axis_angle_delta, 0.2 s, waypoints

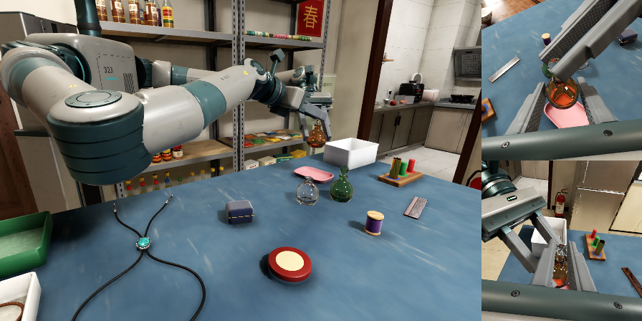R 750 -55 194, 74 56 -38, 60 -80 -2, 19. L 752 -54 132, 10 -79 -60, -99 -12 0, 53. Camera 615 -776 299, -11 94 -33, 99 12 0

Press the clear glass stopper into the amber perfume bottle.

right position: 0.0 0.1 -1.1; rotation: -0.48 -0.75 0.45 0.1; gripper: 1.0
left position: -0.1 -0.1 -0.1; gripper: 4.0
